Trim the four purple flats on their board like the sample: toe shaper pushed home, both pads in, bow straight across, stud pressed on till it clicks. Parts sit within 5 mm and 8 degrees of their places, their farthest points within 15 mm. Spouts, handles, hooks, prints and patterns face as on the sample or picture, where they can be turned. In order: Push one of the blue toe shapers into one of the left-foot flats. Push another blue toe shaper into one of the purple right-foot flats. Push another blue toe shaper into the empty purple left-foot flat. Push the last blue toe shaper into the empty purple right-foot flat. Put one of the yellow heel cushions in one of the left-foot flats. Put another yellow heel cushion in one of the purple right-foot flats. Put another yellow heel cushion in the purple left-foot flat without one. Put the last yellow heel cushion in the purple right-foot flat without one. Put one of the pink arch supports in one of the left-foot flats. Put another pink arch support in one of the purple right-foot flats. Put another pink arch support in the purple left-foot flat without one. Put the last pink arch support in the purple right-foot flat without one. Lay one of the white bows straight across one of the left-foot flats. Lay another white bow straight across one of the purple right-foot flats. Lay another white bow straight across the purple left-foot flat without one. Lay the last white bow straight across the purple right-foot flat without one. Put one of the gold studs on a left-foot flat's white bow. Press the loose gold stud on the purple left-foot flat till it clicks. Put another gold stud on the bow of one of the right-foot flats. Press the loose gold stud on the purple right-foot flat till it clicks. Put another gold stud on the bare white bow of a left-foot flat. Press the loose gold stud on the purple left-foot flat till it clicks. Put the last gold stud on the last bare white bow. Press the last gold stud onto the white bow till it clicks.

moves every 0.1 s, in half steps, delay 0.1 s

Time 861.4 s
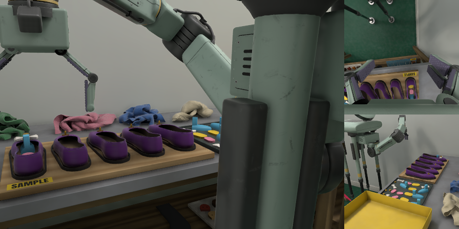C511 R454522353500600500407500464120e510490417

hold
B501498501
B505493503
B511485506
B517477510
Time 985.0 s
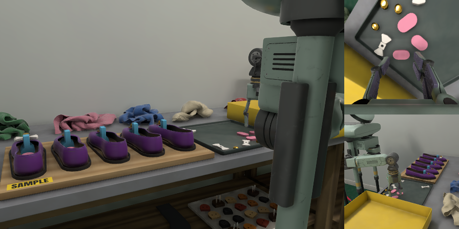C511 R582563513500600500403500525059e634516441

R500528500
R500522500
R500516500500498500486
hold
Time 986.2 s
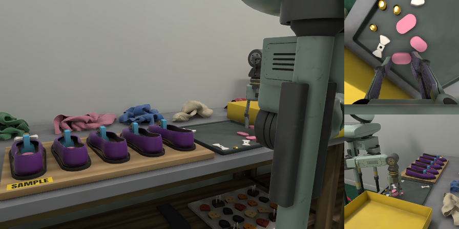C511 R580560512499600500403499526048e634514441

R424468461503514506500
R409478452503516508500
R405480451503516510500
R403480449501518510500
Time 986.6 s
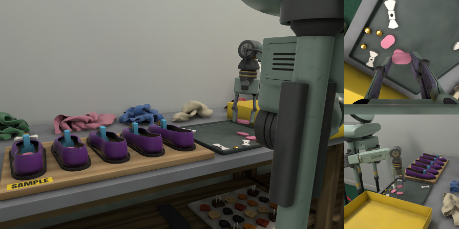C511 R562554503495600503407494536048e632511442

R401480449503518510500
R401480449503518510500e475470516
R403480449503518510500
R401480447503518510500
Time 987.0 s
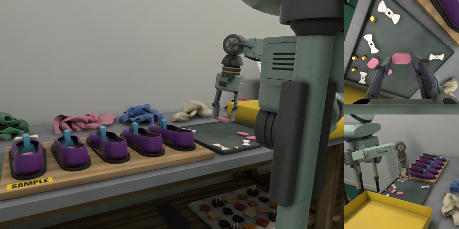C511 R542550493490599506413488548048e626505446

R401482449505518510500e461498538
R403480451505518508500e456498542
R403482451505518508500e446500547
R401482449505518508500e438494548
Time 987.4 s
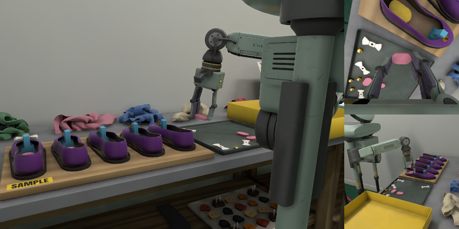C511 R522546482486598511421482558048e617503454

R401486447505518510500e431502553
R401490449507518509500e421500552
R401494449507518507500e412502550
R401498449507518507500e404496545
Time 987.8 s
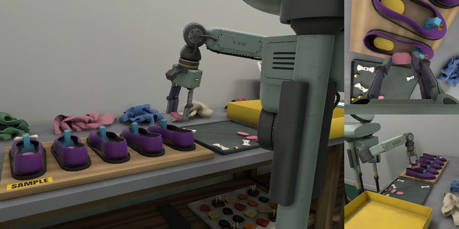C511 R501544471482597518430475567048e600502465

R401498449505518508500e397498542
R399500447507518507500e389494535
R401500449507518507500e382502529
R403500449507518507500e377502520
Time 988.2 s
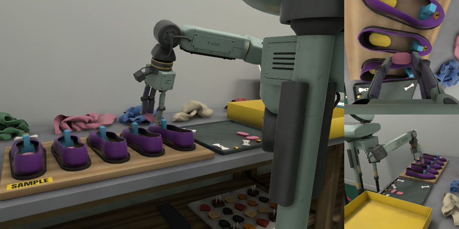C511 R480544461481595525440469574048e577501472

R403500449507518507500e382488505
R405500451509516505500e385478491
R409500454509516505500e385496491
R429510469505512506500e409514495
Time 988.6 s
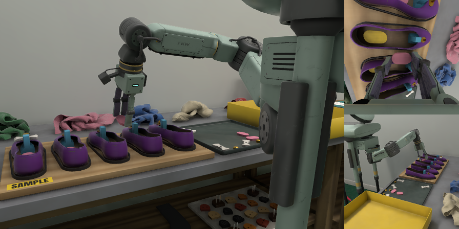C511 R461544451481593532451463579048e552499472

R452520484504508504500e443514497
R480526500502504502500
R495528509500502502500
R501520510
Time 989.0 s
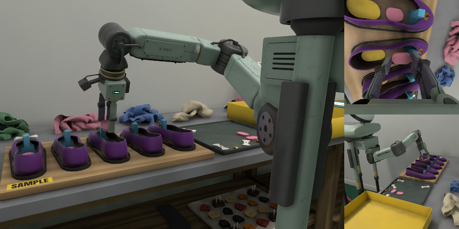C511 R454549449481592534455461580048e545502472

hold
hold
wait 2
R500510500
R502520500
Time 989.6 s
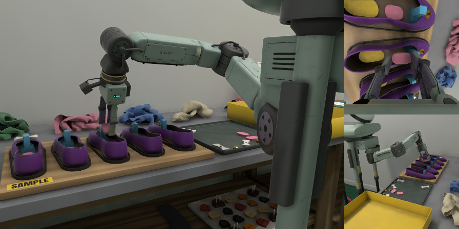C511 R454550450481592534455461580048e545503472

R502530500
R502532500
R500530500
R500524500
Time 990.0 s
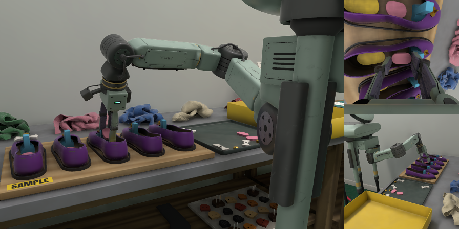C511 R455556450481592534455461580048e545505473

R500514500
R500506500500500500510
R500500500500500500505
hold
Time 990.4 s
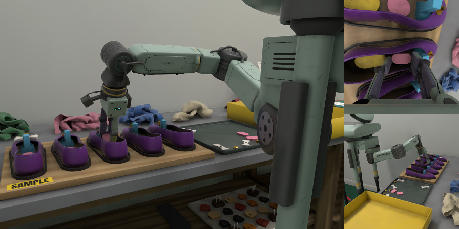C511 R455558450481592534455461580052e545506473

hold
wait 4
R500484500
R502466500500500500506
R508444503500502500500
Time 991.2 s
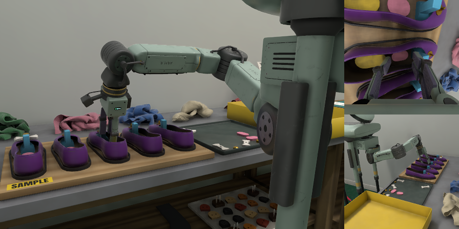C511 R455556450481592534455461580053e545504473

R517436508500508498500
R540448516496518498500
R565470524494526497500
R581490532494532497500
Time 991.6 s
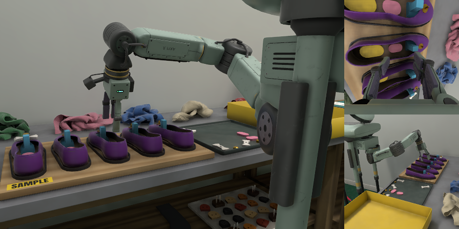C511 R460545452484593534462463584059e552500472

R590498536492538497500
R592502536492540497500e573508505
R592502536492538497500
R592502536492538497500
